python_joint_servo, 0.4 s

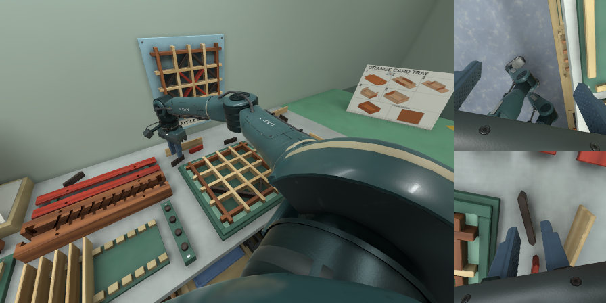R joints 86 36 -97 47 -86 81 -86, 606 -357 51, 0 -1 -100, 99 14 0, 26. L joints 102 94 -96 128 -87 95 81, 308 387 147, 0 0 -100, 72 -69 0, 110. Torso joints 403. Base. Head -50 38. Camera 85 -66 494, 51 -60 -62, -77 -64 0
right.servo_j([1.501, 0.624, -1.701, 0.825, -1.501, 1.410, -1.508])
right.gripper.move(0.026)
left.servo_j([1.784, 1.634, -1.678, 2.235, -1.520, 1.661, 1.413])
left.gripper.move(0.110)
torso.move(0.403)
base.move(0.000, 0.000, 0.000)
head.move(-0.873, 0.663)

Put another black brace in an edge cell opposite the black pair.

right.servo_j([1.481, 0.623, -1.703, 0.830, -1.506, 1.389, -1.501])
